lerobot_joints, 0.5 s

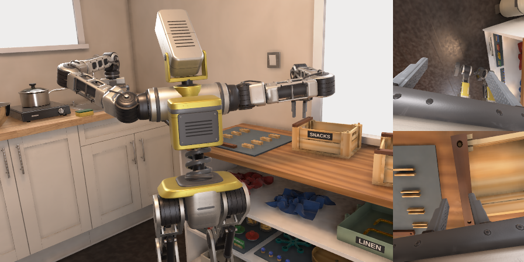R joints 74 110 -67 101 -83 96 40, 253 -565 152, 0 0 -100, -74 -67 0, 38. L joints 125 49 -110 89 -68 98 -142, 463 275 251, 0 0 -100, 0 -100 0, 110. Torso joints 344. Base. Camera -1210 226 509, 95 -19 -25, -21 -98 -6
{"right_j1.pos": 73.6, "right_j2.pos": 109.9, "right_j3.pos": -67.5, "right_j4.pos": 101.1, "right_j5.pos": -83.3, "right_j6.pos": 95.9, "right_j7.pos": 40.3, "right_grip.pos": 34, "left_j1.pos": 125.1, "left_j2.pos": 48.7, "left_j3.pos": -110.0, "left_j4.pos": 88.6, "left_j5.pos": -67.6, "left_j6.pos": 97.7, "left_j7.pos": -142.5, "left_grip.pos": 100, "t1.pos": 344.4, "forward.pos": 0.0, "left.pos": 0.0, "turn_left.pos": 0.0}

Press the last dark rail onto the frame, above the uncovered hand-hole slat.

{"right_j1.pos": 71.9, "right_j2.pos": 102.0, "right_j3.pos": -63.5, "right_j4.pos": 114.5, "right_j5.pos": -82.9, "right_j6.pos": 96.9, "right_j7.pos": 40.0, "right_grip.pos": 34, "left_j1.pos": 125.1, "left_j2.pos": 48.6, "left_j3.pos": -110.0, "left_j4.pos": 88.6, "left_j5.pos": -67.6, "left_j6.pos": 97.7, "left_j7.pos": -142.5, "left_grip.pos": 100, "t1.pos": 344.3, "forward.pos": -0.2, "left.pos": 0.0, "turn_left.pos": 0.0}
